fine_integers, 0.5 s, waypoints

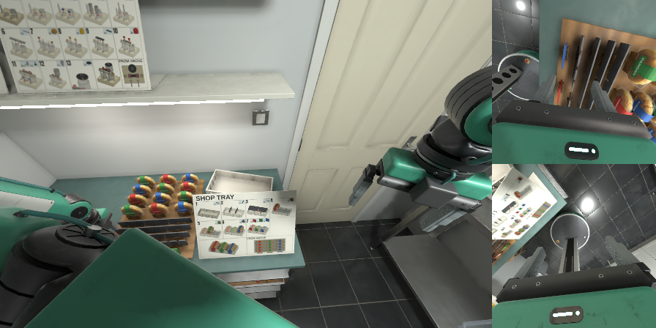R 403 -131 525, 0 0 -100, 0 -100 0, 110. L 147 641 151, 0 0 -100, 86 51 0, 65. Base. Head 26 43. Camera 127 38 808, 66 32 -68, 44 -90 0
40294,-13145,52465,31413,-11,-25,11000,14692,64118,15124,-15572,-27276,64,6508,0,0,0,4551,7497

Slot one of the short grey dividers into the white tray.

40324,-13105,52452,31418,-12,-16,11000,15518,64324,11952,-15710,-27231,43,2628,0,6,1,4535,7492
